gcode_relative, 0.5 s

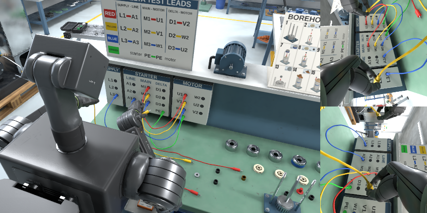R 521 25 200, 70 -36 -61, 59 78 21, 2, tips 12 28 104, 14 48 106, 6 37 53, -8 36 47, -18 35 43. L 519 274 200, 71 35 -61, -57 79 -20, 2, tips 11 -29 104, 13 -49 106, 6 -38 53, -8 -36 47, -19 -35 43. Base. Camera -260 -311 889, 75 25 -61, 33 -94 2

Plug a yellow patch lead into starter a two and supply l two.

T1 G91 G1 X59.0 Y65.7 Z-15.3 A-3.1 B7.9 C18.6 S0.0
T2 G91 G1 X60.1 Y-7.1 Z-15.0 A3.0 B7.3 C-16.8 S0.0
T2 M100 (thumb) 1.2 0.6 0.7
